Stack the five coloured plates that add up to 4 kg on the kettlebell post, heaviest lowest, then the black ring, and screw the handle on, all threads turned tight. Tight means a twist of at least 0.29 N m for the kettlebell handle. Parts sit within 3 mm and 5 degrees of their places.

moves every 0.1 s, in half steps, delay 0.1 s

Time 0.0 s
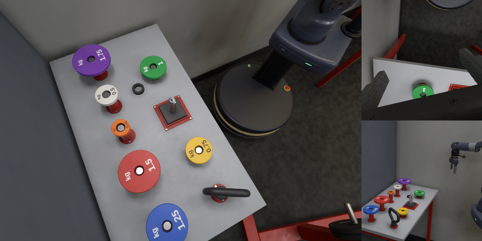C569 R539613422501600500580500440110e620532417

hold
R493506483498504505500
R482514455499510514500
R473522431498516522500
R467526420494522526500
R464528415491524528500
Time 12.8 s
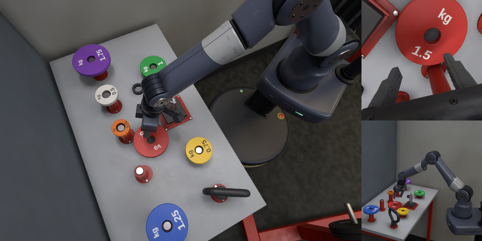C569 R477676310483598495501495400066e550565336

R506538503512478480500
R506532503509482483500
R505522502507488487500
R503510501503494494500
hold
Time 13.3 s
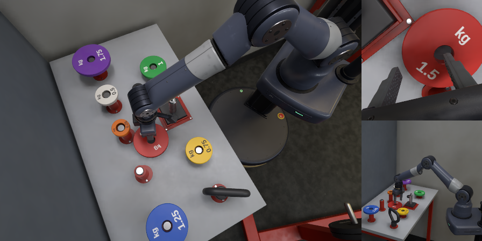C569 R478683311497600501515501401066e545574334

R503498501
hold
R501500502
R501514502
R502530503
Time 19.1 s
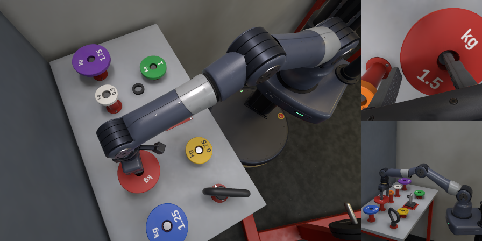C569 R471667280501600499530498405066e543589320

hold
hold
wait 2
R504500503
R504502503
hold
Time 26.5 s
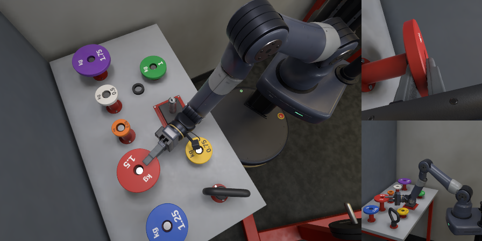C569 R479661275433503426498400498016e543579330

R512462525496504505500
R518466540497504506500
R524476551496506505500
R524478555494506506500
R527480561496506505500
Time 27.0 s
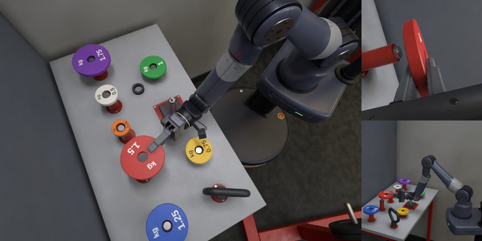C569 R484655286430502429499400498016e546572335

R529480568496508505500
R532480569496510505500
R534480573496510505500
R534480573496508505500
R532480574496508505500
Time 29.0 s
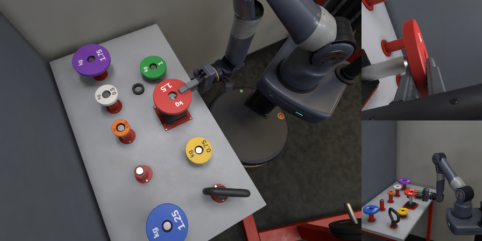C569 R505659334416500446500400499016e540575367

R502536499
R503544501
R503552501
R501546502
R501538502497500504528
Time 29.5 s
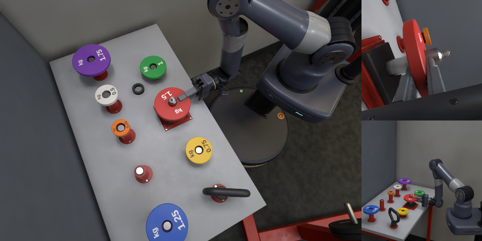C569 R505673334416501446500400499016e532591368

R505518502
R509504504
R519496510
R530496517
R537496521
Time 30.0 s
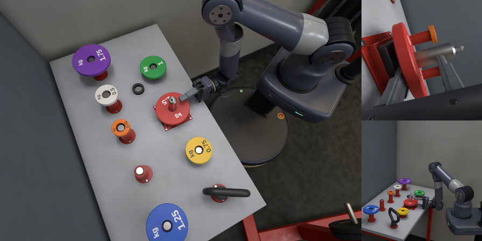C569 R508676336416499446501400500046e531596371

R534496520
R521496513500500500500
R510496506500500500531
R505496502
hold
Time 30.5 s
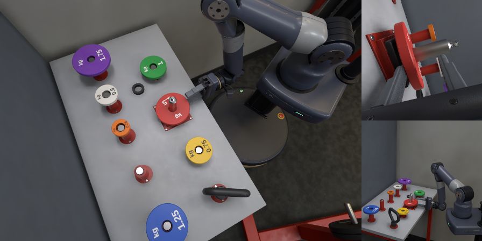C569 R512676339416499446501400500064e531598376

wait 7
R500500500
hold
R502500499
hold
hold
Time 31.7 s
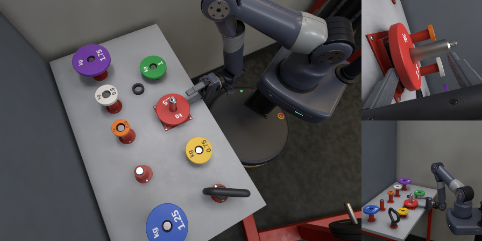C569 R512676338416499446501400500076e531598376

R519496513500504500500
R534494524502506499500
R525490525510506501500
R505484518518508504500
R489486518526512501500
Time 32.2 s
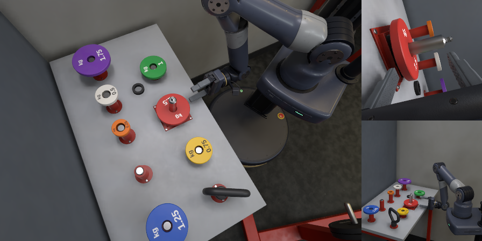C569 R517674343413502450502400493076e533596381

R479492523531514501500
R474496528532514500500
R474496528533512498500
R476496527535512497500
R476498527535512497500
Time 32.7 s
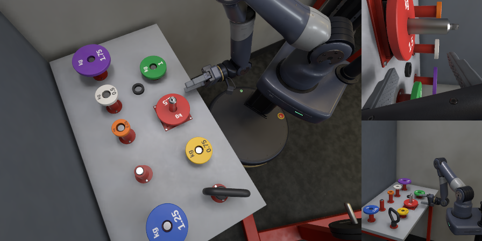C569 R510673350408516464499407463076e537583377

R476498527535510497500
R476498527535508497500
R477500529536506494500
R476500527535506492533
R476498527535506492500
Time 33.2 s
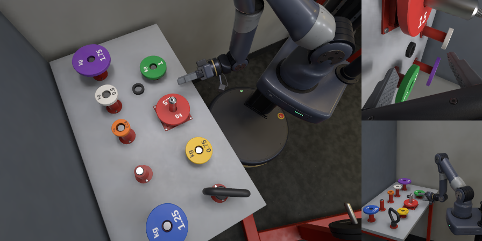C569 R503673358407530478491425435081e542572374

R476498527534504490500
R477500529534502490500
R479500528534500490500
R479500528534500488500
R478500526533500486500
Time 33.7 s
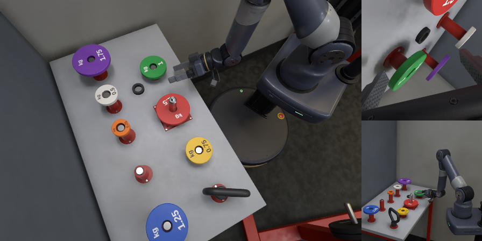C569 R497673366411544491485451414109e549563371

R480500525533498486500
R480500525533496486500
R478502526531494485500
R481504527531494485500
R483508523530494483500
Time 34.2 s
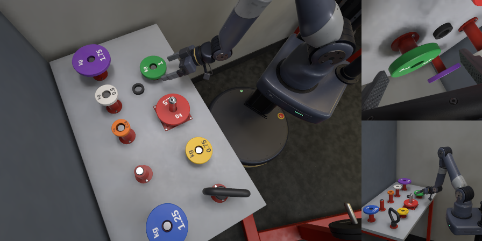C569 R491674373418557503484482403109e554557369

R486512517526492485500
R491514509521492488500
R496512505514494492500
R498506501507496496500
hold
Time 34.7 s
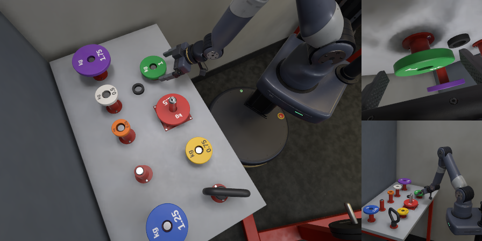C569 R488677376423564508490500401109e553558369

hold
R483504503500502500500
R465508503
R464508502
R470502503
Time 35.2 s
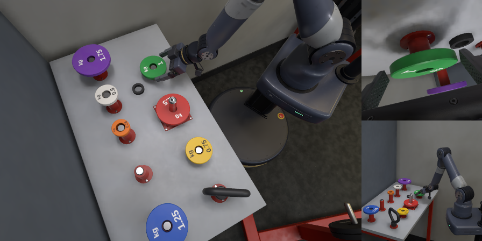C569 R482679376423564508489500401109e551560368

R474500503
R479498503
R487498501
hold
R500498500
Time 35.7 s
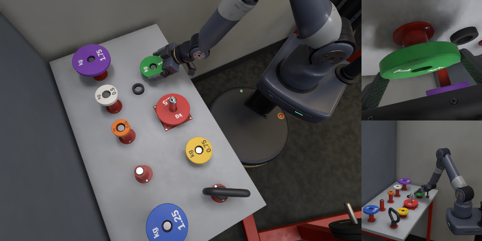C569 R478679377423564508489500401109e550561368

R500498500500500500488
hold
hold
hold
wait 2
R502468499
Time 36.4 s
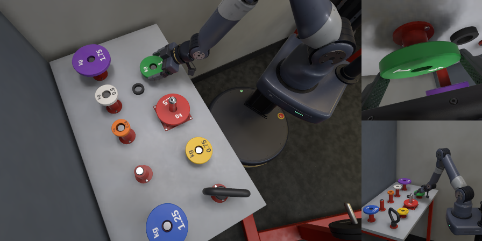C569 R477679377424564508489500401107e550561369

R503436498500498500500
R506410485501492502500
R516406468501488502500
R528422443500484504500
R537438422500482504500
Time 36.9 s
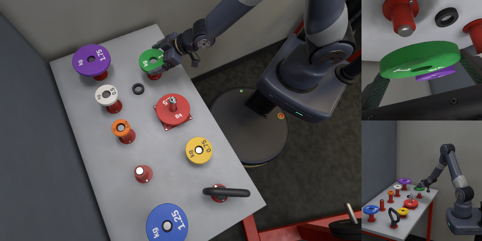C569 R481660370424564502498500400107e565547365

R541456410501482502500
R544466407501482502500
R545474404498480501500
R545478404498480501500
R542484412501482502500
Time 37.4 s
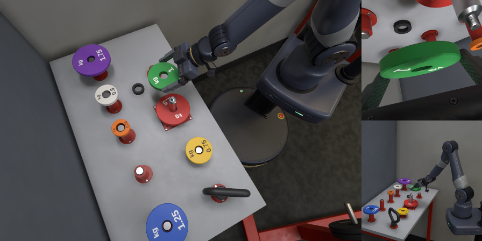C569 R492653344425565489515500401107e577540356

R540492420501484502500
R528502443499488503500
R515510466499492503500
R507508484498496501500
hold
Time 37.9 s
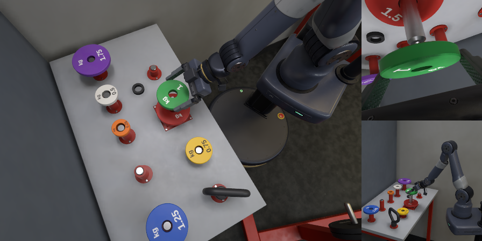C569 R498655331426565482525501403107e578540350

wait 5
R501494502
hold
hold
hold
R501510502
R501528502
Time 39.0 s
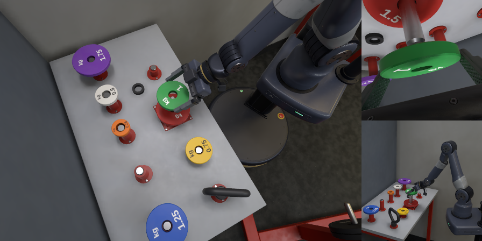C569 R498655331426564481525500403107e576541350

R501534502
R501530502
R503536501
R503544501
R503552501
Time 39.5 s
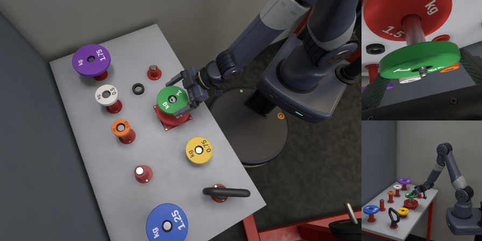C569 R498666331426564481525500403107e565548348

R503550501
R503544501
R503536501501500502510
R503518501
hold
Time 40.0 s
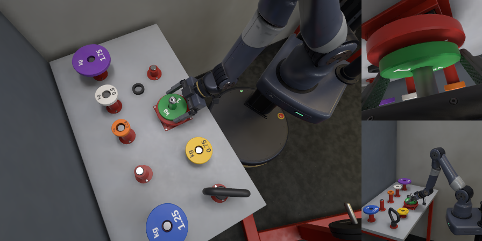C569 R498679331425564482525501403107e555557345

hold
hold
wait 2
R501500502
R501496502499500498500
R503470501500500496500
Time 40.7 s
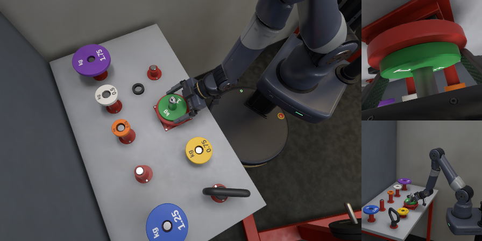C569 R498679331425564482525501403110e555557345

R503438498502498492500
R510416490505496484500
R516410480507496475500
R528416459509490472500
R537432440509484472500
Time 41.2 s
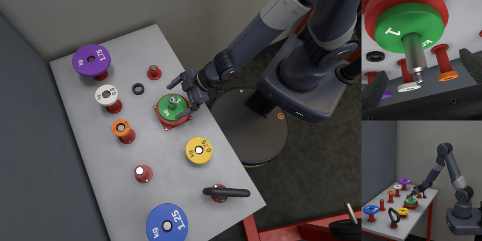C569 R501660328436575482528501404110e578540349

R543456425509480475500
R548480414509476475500
R549500408509474475500
R550514410511474475500
R549532415514476476500
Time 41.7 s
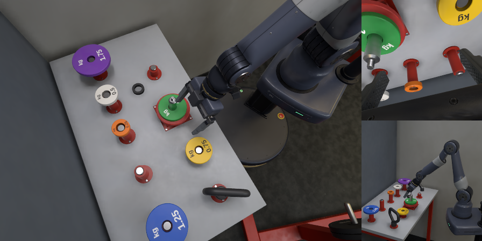C569 R513653306460589479547500412110e586537343

R546550422514478476500
R536568441512484477500
R526578460513488479500
R513568481509494483500
R505550497508498489500
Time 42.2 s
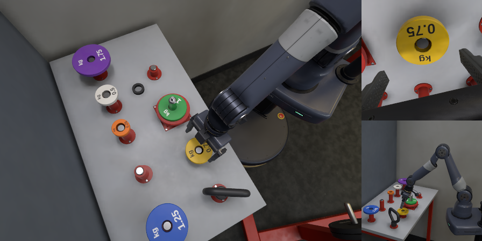C569 R522669290483598487561501420110e575547329

R504526503
hold
hold
hold
R499512503
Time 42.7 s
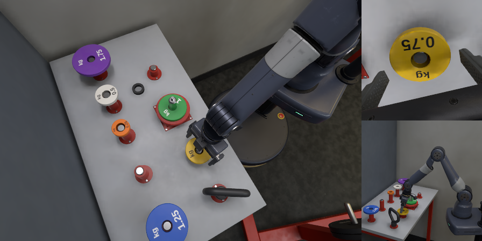C569 R523674290486598490561500421110e573549327

R499526503
R499530503
R501524502
R501512502
R501504502
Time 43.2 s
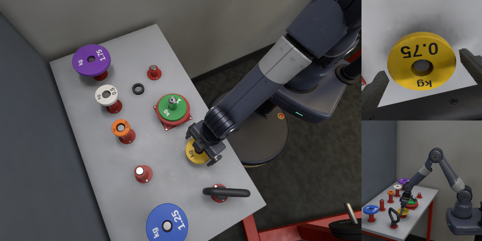C569 R523680290486598490561500421110e570553325

hold
R500498500500500500474
hold
hold
R501500502
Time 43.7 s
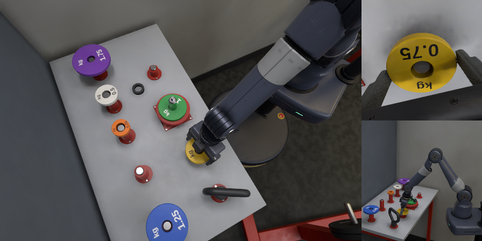C569 R523681290486599490561500421094e570553325

hold
hold
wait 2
R501470502
R500440504499502498500
R489420518498510501500
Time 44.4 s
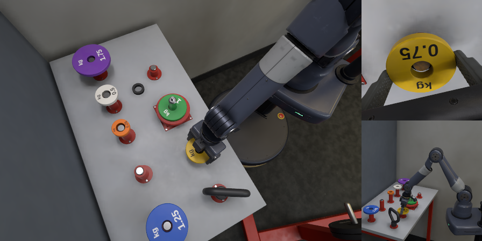C569 R523675290487599490560500420094e572550327

R479414537498516501500
R470424556500518500500
R459440571500520500500
R454456581500520500500
R453466584500520500500
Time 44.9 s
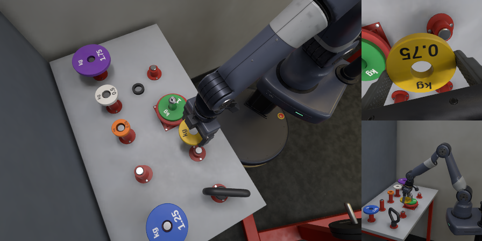C569 R514658306486599492545499411094e577542339

R453472584501520502500
R452476586501520502500
R455482580500518500500
R461488570500516500500
R471500551501514502500
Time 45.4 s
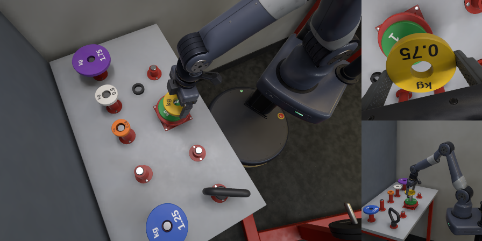C569 R501654328485599495529499404094e574542348

R484510529501510502500
R495508512
hold
hold
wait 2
R502514499
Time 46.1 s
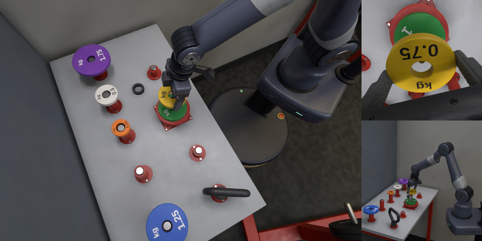C569 R499656332484599496525500403094e572543349

R503532498
R503538498
R502534499
R501542502
R501550502
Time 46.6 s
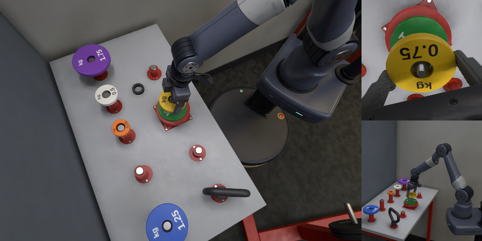C569 R499666331484599496525500403094e565548347

R503548501
R503540501500500500513
R503522501
hold
R504500503
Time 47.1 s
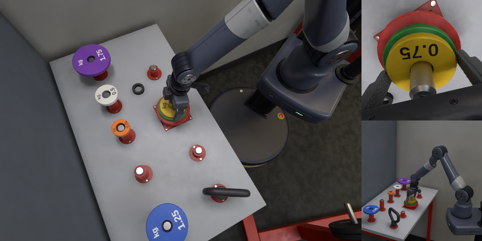C569 R499677331484599496525500403107e560552346

hold
hold
hold
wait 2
R496474500
R485452502499502503500
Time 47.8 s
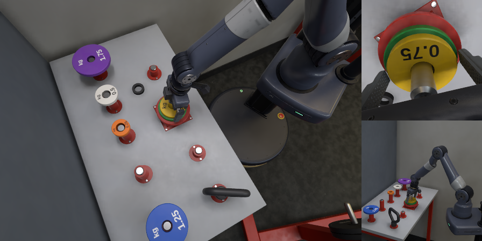C569 R499675331484599496525500403107e561551346

R455454505497504504500
R427468509499504503500
R409478510500504504500
R401482512498506505487
R398484511498506505500
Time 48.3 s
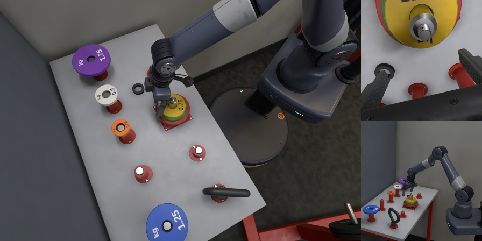C569 R478666333480598495521500402103e556556349

R400484510499504507500
R398484511499506507500
R401484512498506505500
R403484511498504505500
R414486509501504506500
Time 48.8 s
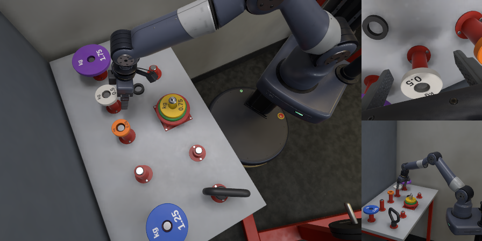C569 R451663336476597496516499401094e542572350

R430490507501504506500
R450496505
R477498504499502503500
R494498501
hold
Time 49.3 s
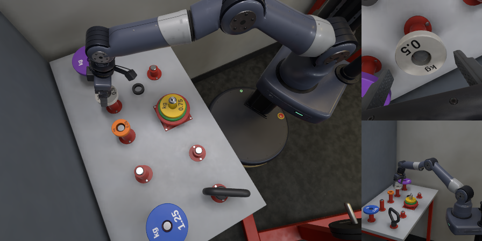C569 R439662338473596497513500401094e536583350

hold
R502510499
R502524499
R502530499
R502524499
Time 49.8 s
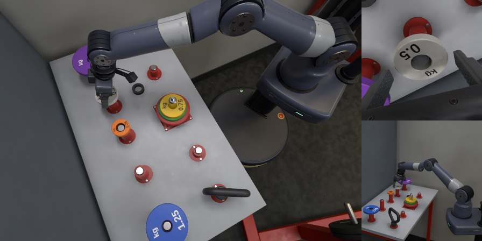C569 R439666337473596497513500401094e535584350

hold
R503502501
R503498501
R503498501500500500474
hold
hold
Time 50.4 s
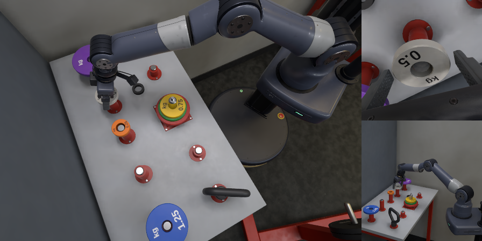C569 R439668337473596497514500401088e535585350

hold
hold
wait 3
R502478499
R504458500
R518454499
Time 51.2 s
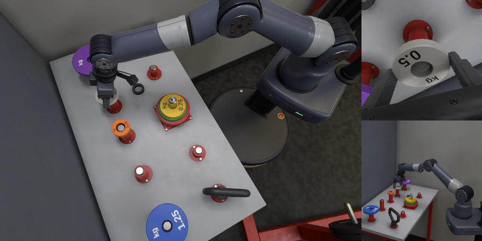C569 R439666337473596497514500401080e536583350

R540466498498498501500
R567472492498496501500
R589474491500496500500
R601476492500494500500
R601478492500494500500
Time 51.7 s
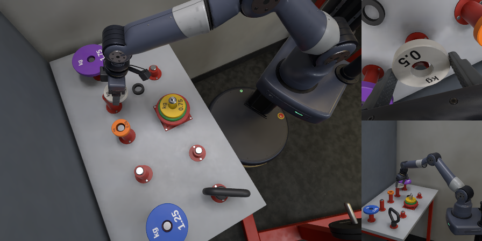C569 R455659335473596495516500401080e549563350

R603478491500494500500
R603480491502494499500
R603480491
R598484491500496500500
R594488491499494498500
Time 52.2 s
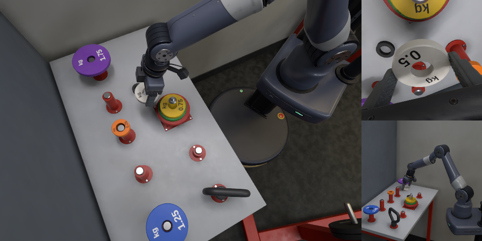C569 R482654333473596495521500402080e568546350

R583494492499494498500
R560504496
R536512498500498500500
R515508498
hold
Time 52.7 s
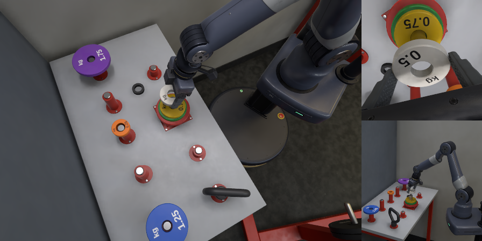C569 R499656331474596493525500403080e575541350

hold
R501498502
R501500502
R501514502
R498528501
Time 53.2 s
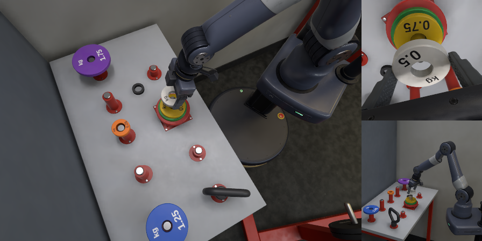C569 R499657331473596493525500403080e574542350

R500532500
R501528502
R501532502
R503540501
R503538501
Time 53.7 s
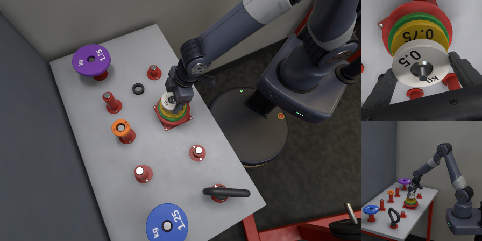C569 R499668331474596493525500403080e567546348

R501534502500500500511
R501518502
R503506501
hold
hold
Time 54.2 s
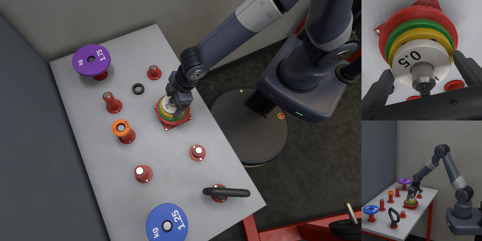C569 R499673331474596493525500403091e564548347

hold
R495476496
R483456491
R457458476501498497500
R432470460502496495500
R417480450502494495500
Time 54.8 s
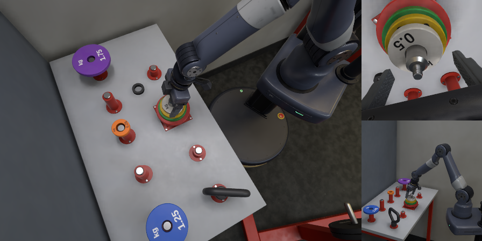C569 R492665327475597493526500403091e564549346

R414488449502494495484
R413490450502496495500
R412490449502496495500
R417490450502496495500
R422492454501496497500
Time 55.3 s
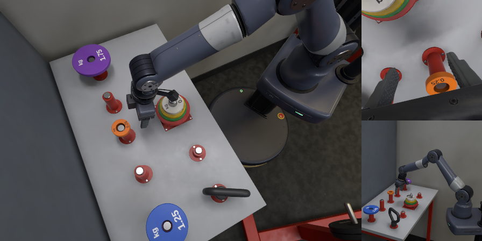C569 R468662313482598494530500405075e549566338

R437496465499496498500
R457498476
R479496487500498500500
R495496496
hold
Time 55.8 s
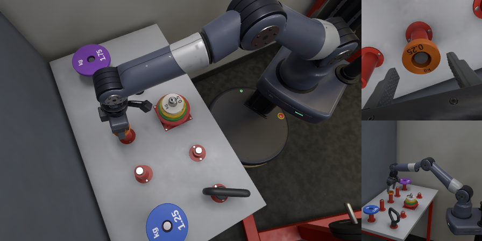C569 R455662306484599494533500406075e542579335

hold
R501512502
R501526502
R503532501
R503526501
